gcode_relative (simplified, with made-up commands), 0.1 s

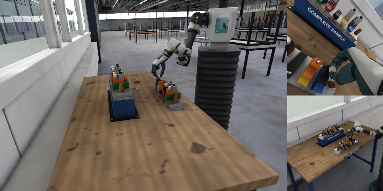R 473 -399 999, -3 0 -100, 50 -87 -1, 11, tips 16 33 124, 25 60 125, 6 58 125, -10 43 56, -22 42 50. Base. Camera 1619 -142 1327, -88 -29 -37, -29 96 -4

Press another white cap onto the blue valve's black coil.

G91 G1 X-0.1 Y-0.1 Z-1.3 A0.0 B0.0 C0.0 S0.0
